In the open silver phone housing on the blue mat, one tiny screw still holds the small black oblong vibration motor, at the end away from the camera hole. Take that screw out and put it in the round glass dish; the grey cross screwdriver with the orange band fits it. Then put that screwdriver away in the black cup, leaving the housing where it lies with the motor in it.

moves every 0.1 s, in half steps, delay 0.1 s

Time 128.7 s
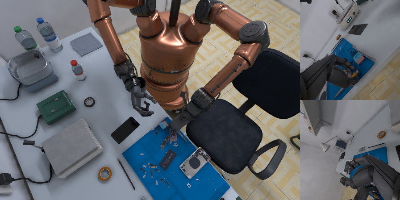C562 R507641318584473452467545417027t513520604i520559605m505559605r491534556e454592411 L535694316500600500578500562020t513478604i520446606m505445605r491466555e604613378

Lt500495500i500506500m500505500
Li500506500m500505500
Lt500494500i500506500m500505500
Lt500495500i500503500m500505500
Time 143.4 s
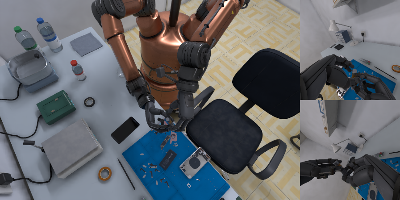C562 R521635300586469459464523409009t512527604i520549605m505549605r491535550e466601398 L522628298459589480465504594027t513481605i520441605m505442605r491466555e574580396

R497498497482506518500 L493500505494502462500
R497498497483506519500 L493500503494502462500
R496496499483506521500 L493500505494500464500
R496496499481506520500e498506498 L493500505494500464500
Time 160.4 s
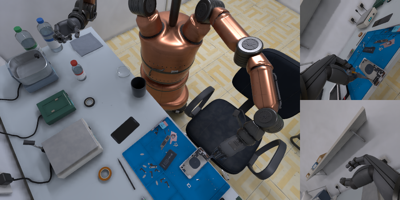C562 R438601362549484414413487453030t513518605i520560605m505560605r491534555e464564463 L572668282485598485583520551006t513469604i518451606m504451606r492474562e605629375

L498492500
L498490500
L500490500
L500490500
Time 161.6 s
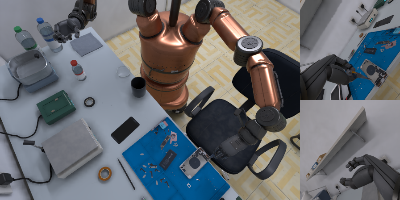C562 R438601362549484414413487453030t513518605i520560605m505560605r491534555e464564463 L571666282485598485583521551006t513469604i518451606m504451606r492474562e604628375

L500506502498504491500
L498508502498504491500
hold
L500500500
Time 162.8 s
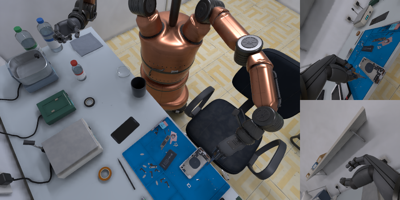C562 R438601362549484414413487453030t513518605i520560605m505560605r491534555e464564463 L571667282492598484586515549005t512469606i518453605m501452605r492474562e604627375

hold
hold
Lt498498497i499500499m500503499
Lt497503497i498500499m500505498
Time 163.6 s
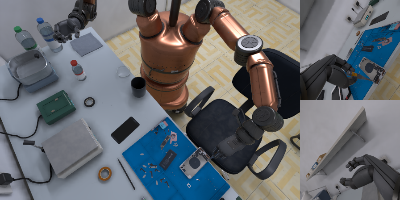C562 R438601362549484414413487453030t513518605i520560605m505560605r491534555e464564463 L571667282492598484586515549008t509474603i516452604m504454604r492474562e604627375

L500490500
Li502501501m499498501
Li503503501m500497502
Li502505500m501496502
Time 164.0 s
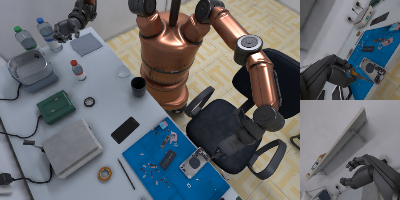C562 R438601362549484414413487453030t513518605i520560605m505560605r491534555e464564463 L571666282492598484586515549007t509470603i518451606m503452605r492474562e603626375

Lm502499501
Li499506498m501502500
Li497503498m501505498
hold
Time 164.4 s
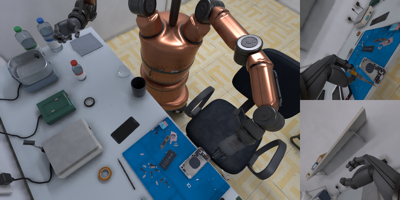C562 R438601362549484414413487453030t513518605i520560605m505560605r491534555e464564463 L571666282492598484586515549005t508469602i520453606m504450607r492474562e603626375

hold
L502496500498498508500i499501499
L502496498497498514500
L505498497498498516500i500502499
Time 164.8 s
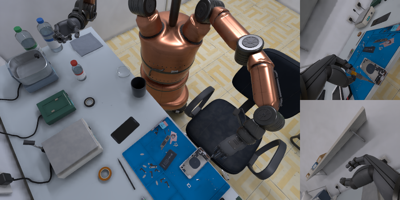C562 R437601362549484414413487453030t513518605i520560605m505560605r491534555e464564463 L572666282489598483585519550006t508470602i517451606m505451606r492474562e604627375

L503500497498498518500i500504499
L502504498498498518500i500506499
L502504498496498516500i500507498
L502504500498500510500
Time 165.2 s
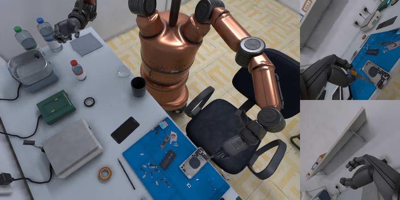C562 R438601362549484414413487453030t513518605i520560605m505560605r491534555e464564463 L572666282477595481581530550006t508470602i518452606m505451606r492474562e607630376

L500502500499500504500
hold
L500498500
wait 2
L498500502501502496500
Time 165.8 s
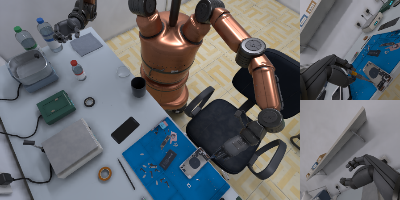C562 R438601362549484414413487453030t513518605i520560605m505560605r491534555e464564463 L572667281474594480580533550006t508470603i518453605m505451606r492474562e609631376

L498500502500502490500
L496500501501504488500
L496500501501504488500
L498500502
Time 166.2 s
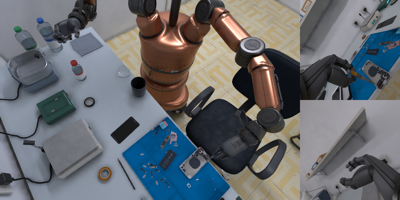C562 R438601362549484414413487453030t513518605i520560605m505560605r491534555e464564463 L571667281479596481582528549006t508470603i518453605m505451606r492474562e607630376

L500498502498500498500
hold
hold
hold
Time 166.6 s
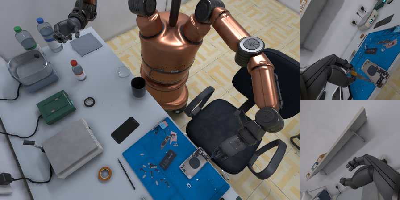C562 R438601362549484414413487453030t513518605i520560605m505560605r491534555e464564463 L571667282482596481584526548006t508470603i518453605m505451606r492474562e606629376

L500502500
L502506500
L500506500
L500504500
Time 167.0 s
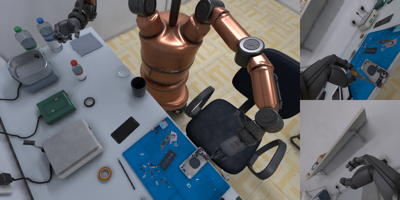C562 R438601362549484414413487453030t513518605i520560605m505560605r491534555e464564463 L571668282482596480584526548006t508470603i518453605m505451606r492474562e606630376

L500502502
hold
hold
hold
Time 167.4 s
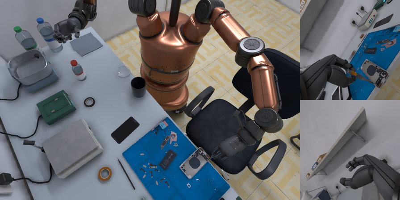C562 R438601362549484414413487453030t513518605i520560605m505560605r491534555e464564463 L571668282482596480584526548006t508470602i518453605m505451606r492474562e607630376

hold
L500498500
L500496502
hold
L502498500
hold
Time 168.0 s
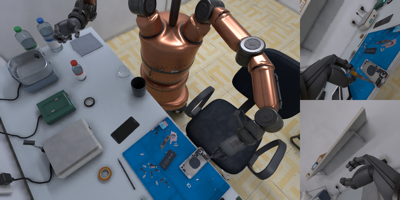C562 R438601362549484414413487453030t513518605i520560605m505560605r491534555e464564463 L571668282482596481584526548006t508470603i518453605m505451606r492474562e607629376

hold
L500500500
L500504500
hold
hold
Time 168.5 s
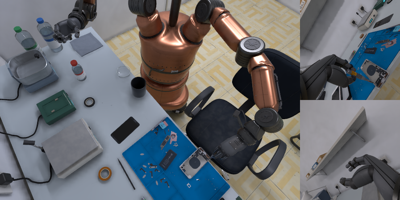C562 R438601362549484414413487453030t513518605i520560605m505560605r491534555e464564463 L571668282482596480584526548006t508470602i518453605m505451606r492474562e607630376

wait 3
L500498502
L500496502
hold
hold
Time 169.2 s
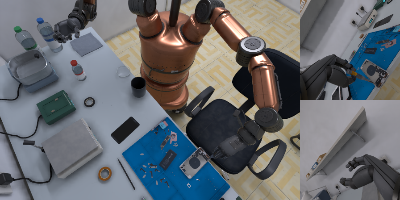C562 R438601362549484414413487453030t513518605i520560605m505560605r491534555e464564463 L571668282482596481584526548006t508470603i518453605m505451606r492474562e608629376

hold
L500500500
L500502500
L500504500
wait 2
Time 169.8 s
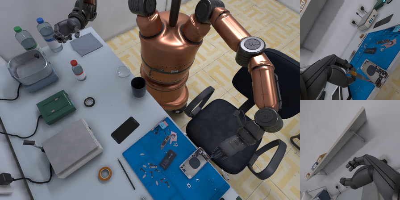C562 R438601362549484414413487453030t513518605i520560605m505560605r491534555e464564463 L571668282482596480584526548006t508470603i518453605m505451606r492474562e607629376

hold
hold
hold
L500498500
L500496500
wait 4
L502502502
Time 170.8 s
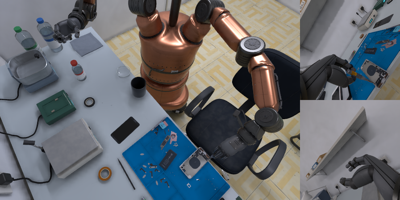C562 R438601362549484414413487453030t513518605i520560605m505560605r491534555e464564463 L571668282482596481584526548006t508470603i518453605m505451606r492474562e607629376

L502504502
L500504500
hold
hold
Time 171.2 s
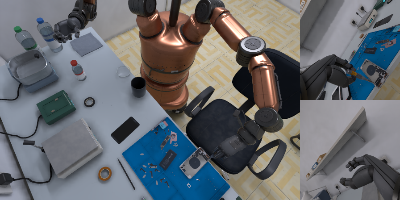C562 R438601362549484414413487453030t513518605i520560605m505560605r491534555e464564463 L571668282482596480584526548006t508470602i518453605m505451606r492474562e608629376

hold
hold
L500498500
L500496500
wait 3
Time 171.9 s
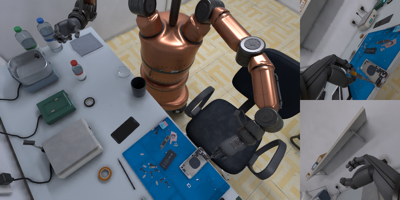C562 R438601362549484414413487453030t513518605i520560605m505560605r491534555e464564463 L571668282482596481584526548006t508470603i518453605m505451606r492474562e607629376

hold
L502502500
L502504500
L500504500
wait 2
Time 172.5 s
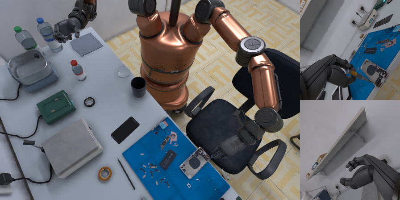C562 R438601362549484414413487453030t513518605i520560605m505560605r491534555e464564463 L571668282482596480584526548006t508470603i518453605m505451606r492474562e608630376

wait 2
L500498502
L500496502
hold
L500498500
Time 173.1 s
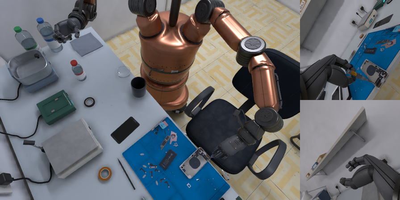C562 R438601362549484414413487453030t513518605i520560605m505560605r491534555e464564463 L571668282482596481584526548006t508470603i518453605m505451606r492474562e608629376

hold
L500500500
L500502500e500510498
L500504500
hold
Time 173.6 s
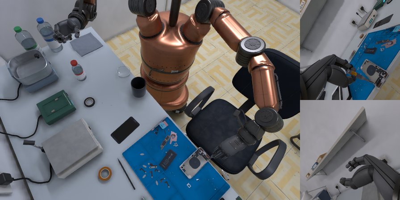C562 R438601362549484414413487453030t513518605i520560605m505560605r491534555e464564463 L571668282482596480584526548006t508470603i518453605m505451606r492474562e608630376

hold
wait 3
L500498500
L500496500
hold
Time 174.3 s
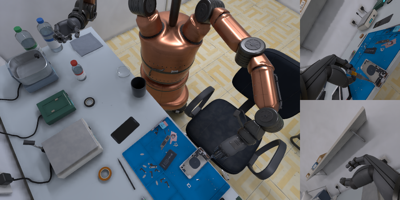C562 R438601362549484414413487453030t513518605i520560605m505560605r491534555e464564463 L572668282482596480584526548006t508470603i518453605m505451606r492474562e608630376

hold
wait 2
L502502502
L502504502
L500504500
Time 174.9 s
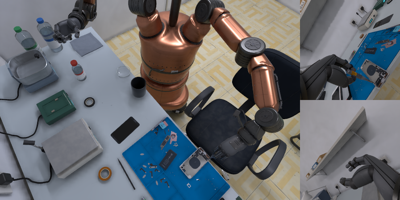C562 R438601362549484414413487453030t513518605i520560605m505560605r491534555e464564463 L572668282482596481584526548006t508470603i518453605m505451606r492474562e608630376

hold
hold
hold
hold
L499502496506482499500
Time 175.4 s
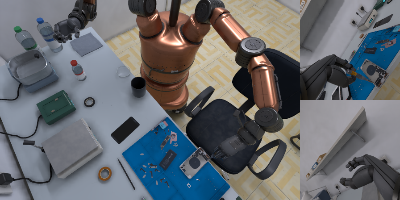C562 R438601362549484414413487453030t513518605i520560605m505560605r491534555e464564463 L572668282482596480584526548006t508470603i518453605m505451606r492474562e608630376

L498502489510464500500
L500500492508458500500
L498500498504460501500
L498500500500462500500
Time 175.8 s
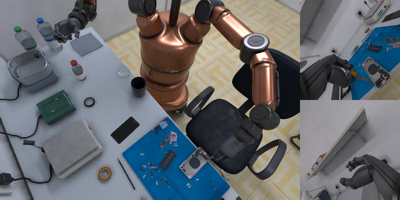C562 R438601362549484414413487453030t513518605i520560605m505560605r491534555e464564463 L571668281486597482572523566005t507470602i518453605m505451606r492474562e611625378

L498500502500462500500
L496502501500464500500
L498502500500466500500
L498502500500468500500
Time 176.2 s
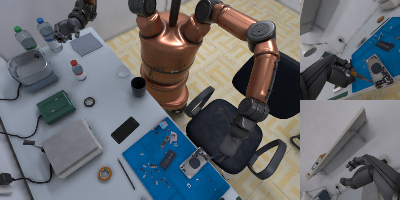C562 R438601362549484414413487453030t513518605i520560605m505560605r491534555e464564463 L571668281491597479550523583005t507470602i518453605m505451606r492474562e612613381

L498500502500470500500
L500500500500482500500
hold
hold
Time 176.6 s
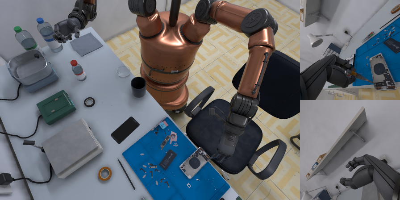C562 R437601362549484414413487453030t513518605i520560605m505560605r491534555e464564463 L571668281495597477533523592005t507470602i518453605m505451606r492474562e603603382

hold
L496502501500488500500
L496502501500476500500
L496502501500472498500
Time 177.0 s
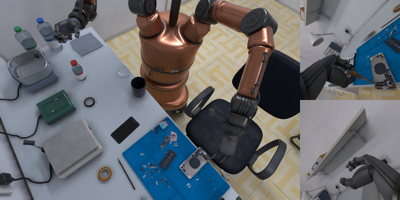C562 R438601362549485414413487453030t513518605i520560605m505560605r491534555e464564463 L571668281496597477529523593005t507470602i518453605m505451606r492474562e601602382

L500502500500472498500
L500502500500472500500
L500502500500470500500
L498502500500468500500
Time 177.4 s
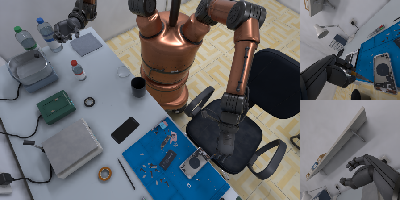C562 R438601362549484414413487453030t513518605i520560605m505560605r491534555e464564463 L571668281501597477510523597005t507470602i518453605m505451606r492474562e585596383

L496502499500468500500
L498502498500468500500e442510501
L498502498500466498500
L498502500500464498500
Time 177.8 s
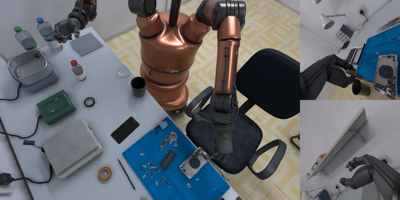C562 R437601362549484414413487453030t513518605i520560605m505560605r491534555e464564463 L571668281506597478487523597005t507470602i518453605m505451606r492474562e570596384

L496502501500466500500
L498502500500478500500
hold
hold
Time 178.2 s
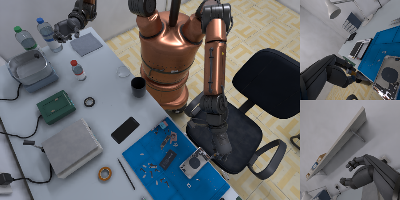C562 R437601362549484414413487453030t513518605i520560605m505560605r491534555e464564463 L571668280511597480466523591005t507470602i518453605m505451606r492474562e562599384

hold
L500502500500484500500
L500502500500464500500
L498502498500456500500
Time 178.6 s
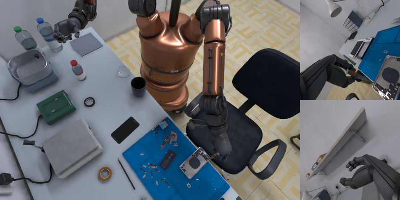C562 R438600362549484414413487453030t513518605i520560605m505560605r491534555e464564463 L571668280512597480462523589005t507470602i518453605m505451606r492474562e560600384

L498502498500454500500
L500502498500452500500
L502502502498452502500
L500502510491452502500
